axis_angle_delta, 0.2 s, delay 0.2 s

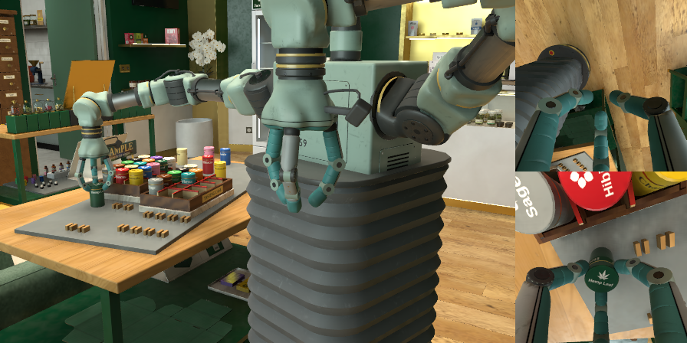R 278 -757 78, 0 0 -100, 31 95 0, 39, tips 0 -26 146, 24 14 146, -24 14 146. L 398 253 291, 0 0 -100, 85 53 0, 26, tips 0 21 147, 18 -10 147, -18 -11 147. Base. Camera 825 693 470, -62 -75 -23, -77 63 0

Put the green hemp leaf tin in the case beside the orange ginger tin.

right position: 0.1 0.0 1.1; gripper: 2.3; thumb: 0.0 1.5 -0.6; index: -1.9 -1.2 -1.0; middle: 1.8 -1.1 -0.9
left gripper: 2.6; thumb: 0.0 0.0 0.1; index: 0.0 0.0 0.0; middle: 0.0 0.0 0.0
base: 0.0 0.0 0.0
